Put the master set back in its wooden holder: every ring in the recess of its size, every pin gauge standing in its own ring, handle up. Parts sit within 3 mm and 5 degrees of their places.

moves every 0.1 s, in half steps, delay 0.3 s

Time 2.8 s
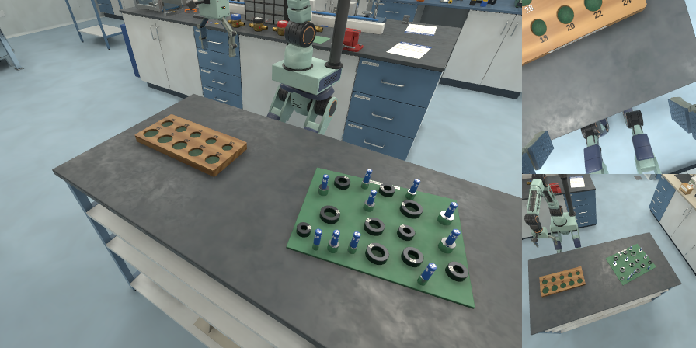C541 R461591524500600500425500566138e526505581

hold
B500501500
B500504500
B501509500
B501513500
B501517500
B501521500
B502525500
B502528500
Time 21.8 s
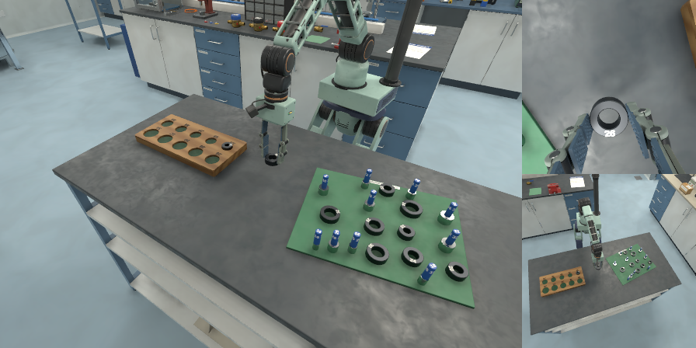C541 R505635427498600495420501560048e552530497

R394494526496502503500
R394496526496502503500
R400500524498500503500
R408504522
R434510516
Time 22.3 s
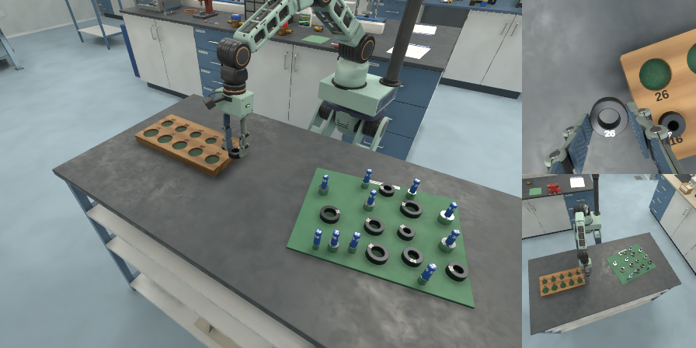C541 R475634434496600493421501561048e538540499

R457516511
R482512504
R495506502
hold
hold
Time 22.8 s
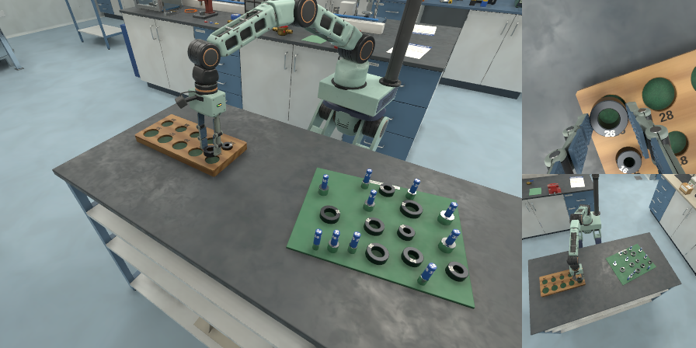C541 R459637438495600493420500561048e529552499

hold
R501508498
R503518499
R503524502
R503524506
R505522507
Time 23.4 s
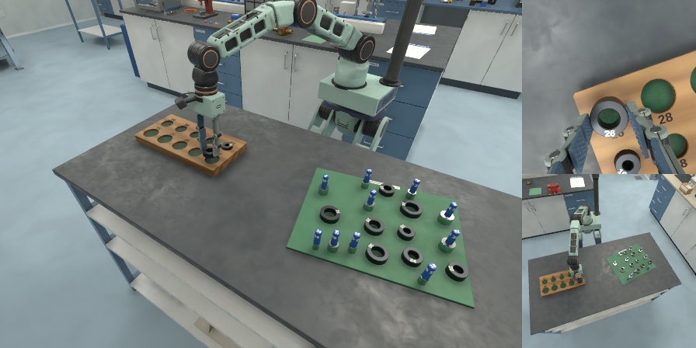C541 R459638438495600493420500561048e529552499

R504516505
R500510500
R498506499
R499504497
hold
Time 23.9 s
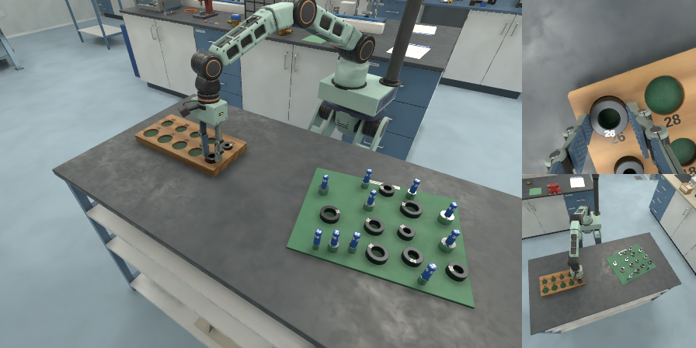C541 R460644439494600493420500561048e529552499

hold
R500502500500500500511
hold
hold
hold
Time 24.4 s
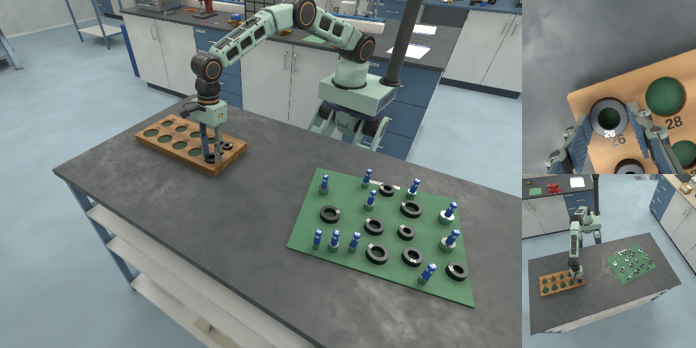C541 R460645439495600493420500561048e529553499

R500498500
R500486500
R505470496
R523458483
R547456469499500502500
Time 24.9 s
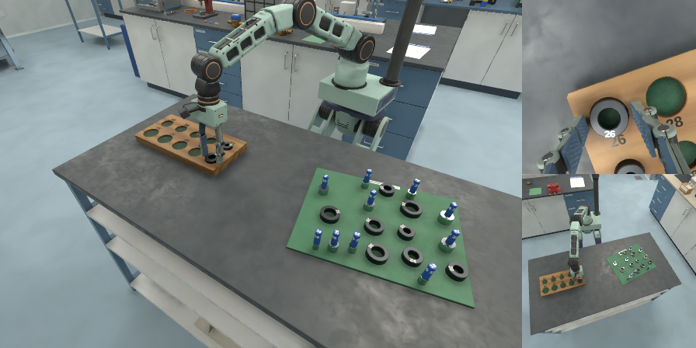C541 R460645439495600493420500561059e529552499

R571472455496500503500
R586488445496500503500
R592498437496500503500
R595500436494500503504
R593500440493500505500
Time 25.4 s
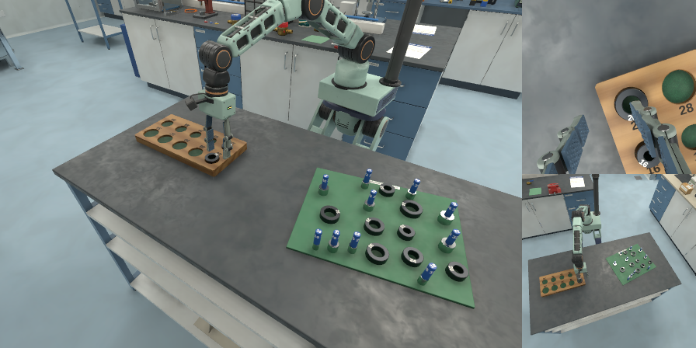C541 R472636431493599491421500561059e538542497

R590500440493500505506
R591500439494500503500
R591500439494500503500
R591500439493498505500
R591502439493498505500
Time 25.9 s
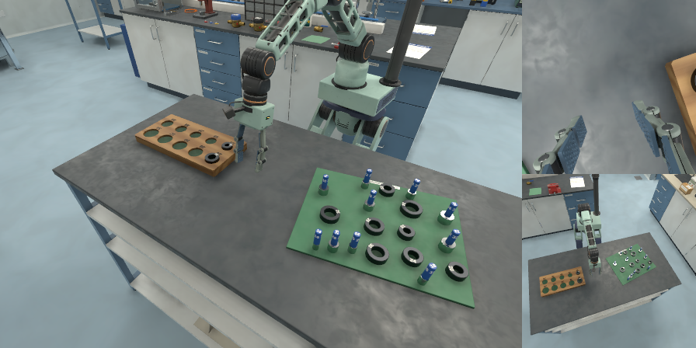C541 R497636414489598486421500561067e552534492

R591500439493500505500
R594500438493500505500e544498479
R591500439494500503500e543504476
R589504439494500503500e546510471
R589506439
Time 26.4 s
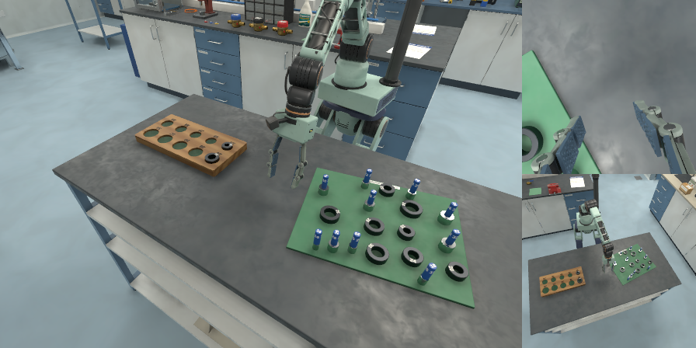C541 R522636397484597479420499561067e566532485

R582510447496500503500
R560516462
R536520477
R513516489
R504508497
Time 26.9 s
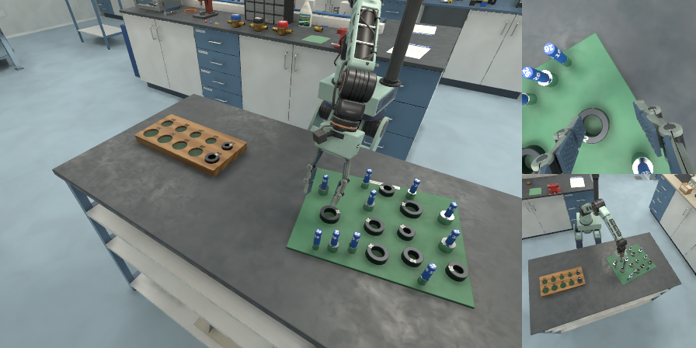C541 R546638382481595476421500561067e577536477

R500502500
hold
hold
R502510501
R503520502
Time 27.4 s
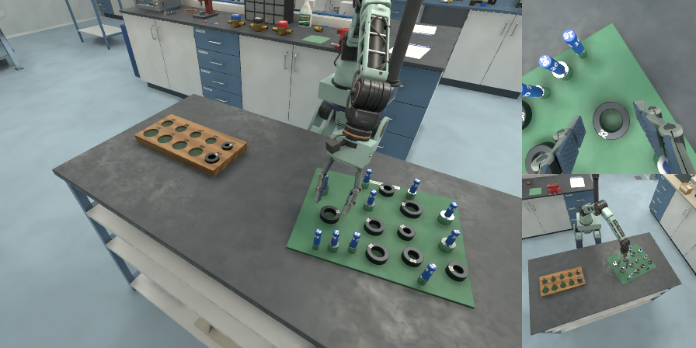C541 R549640380481595475421500561067e578538476

R502530501
R500532500
R500526500
R501512498
hold
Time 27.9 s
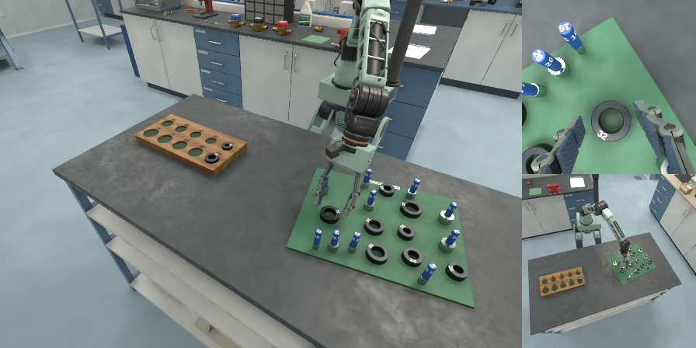C541 R549646380481595475420500561067e578540474

hold
R499500502500500500477
hold
hold
hold
hold
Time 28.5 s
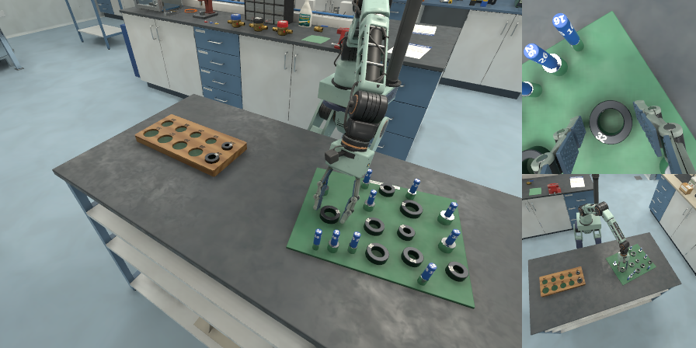C541 R549648380481595475420500561062e578540474

hold
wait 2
R497490501
R490480506
R469472519
R446472536
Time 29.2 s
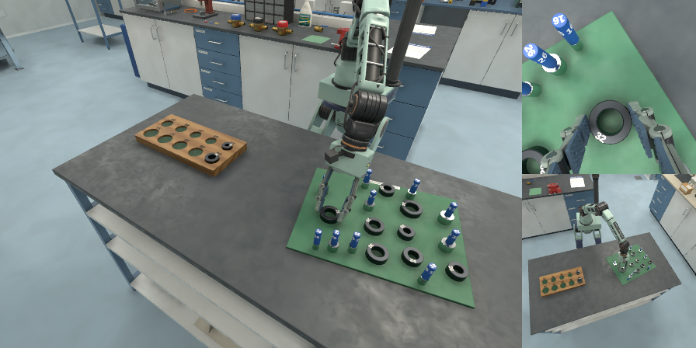C541 R549647380481595475420500561053e578540474

R424476550500502500500
R414482555500504500500
R411488558500504500500
R408490559499506502500
R408492559499506502500
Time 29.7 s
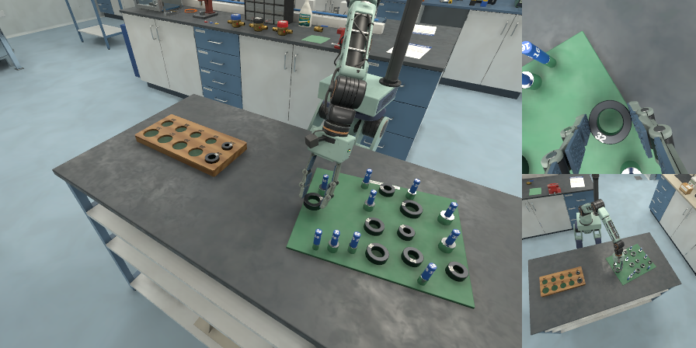C541 R533641390481595475421500562053e570534482

R409492561499506502500
R409492561499506502500
R410492560499508502500
R411492558499508502500
R410492560499506502500
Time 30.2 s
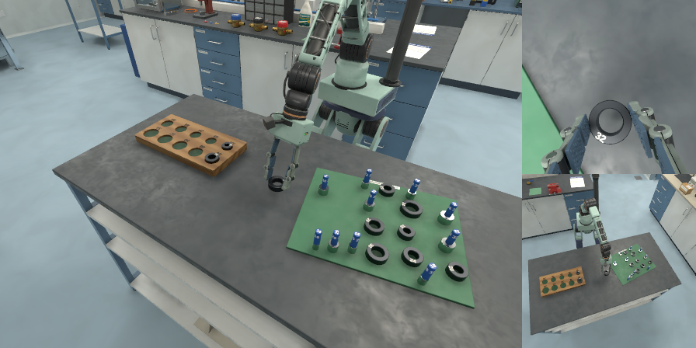C541 R508639406479594475425500566053e560529491

R412492559498506503500
R410492560498508503500
R411492558499508502500
R411492558499508502500
R410492560499508502500
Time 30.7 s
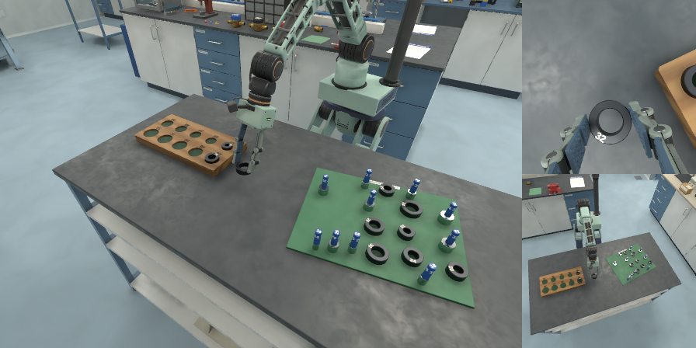C541 R484637422475594475429500570053e550529500

R410492560498508503500
R408492559498506503500
R411492558498506503500
R410490560499508502500
R410492560499506502500
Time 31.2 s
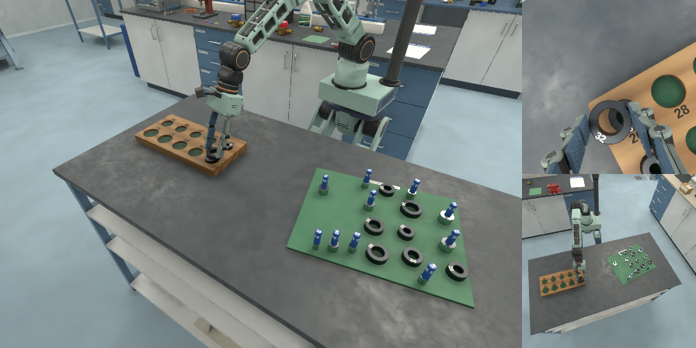C541 R459636438472593476434500575053e539533507

R408492559498506503500
R411494558498506503500
R410492560499506502500
R411496558499504502500
R415498554
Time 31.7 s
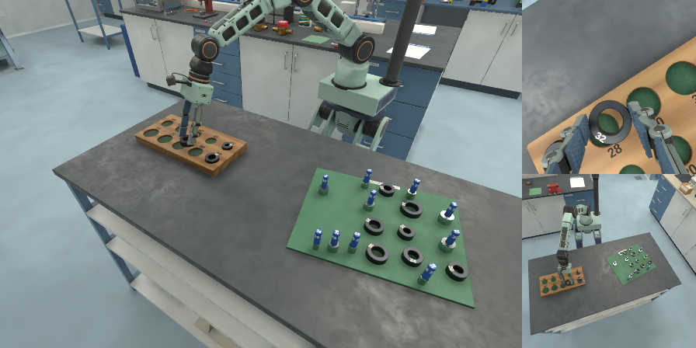C541 R432634456470592476439500579053e527542514

R424502550
R444508535
R465514522
R484512507501502503500
R495506502
